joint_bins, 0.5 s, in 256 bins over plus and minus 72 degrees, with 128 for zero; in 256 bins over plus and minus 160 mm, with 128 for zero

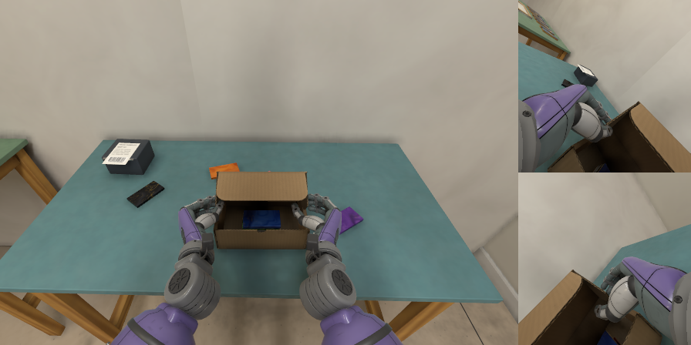R joints 1 8 -22 110 -52 -39 138, 480 -106 127, 84 48 -25, 50 -87 0, 32, tips 15 25 124, 21 72 125, 4 71 126, -12 70 122. L joints 3 12 -26 110 -52 -42 142, 480 103 130, 84 -48 -25, -50 -87 0, 2, tips 16 -37 124, 21 -55 127, 4 -53 125, -13 -54 121. Torso joints 537. Base. Head 0 42. Camera 89 0 579, 74 0 -67, 0 -100 0

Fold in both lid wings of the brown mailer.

126 136 123 133 128 123 133 85 128 126 128 128 130 128 128 130 128 128 130 128 128 128 128 128 128 128 128 0 128 128 128 128 128 128 128 128 128 128 128 128 128 128 128 128 128 128
